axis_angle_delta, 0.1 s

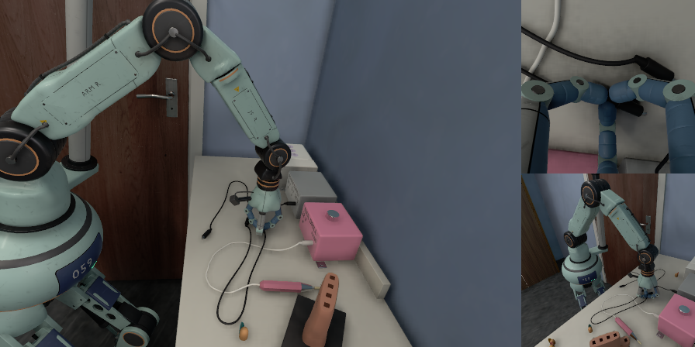R 434 226 5, 0 0 -100, -5 100 0, 5, tips 0 -9 132, 10 4 132, -10 5 132. Base. Camera 499 -450 554, -11 87 -47, 97 19 12

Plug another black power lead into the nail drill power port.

position: 0.1 0.0 2.6; rotation: 0.00 0.00 -1.00 1.5; gripper: 0.0; thumb: 0.0 0.2 -0.1; index: -0.4 -0.1 -0.2; middle: 0.4 -0.1 -0.2
base: 0.0 0.0 0.0
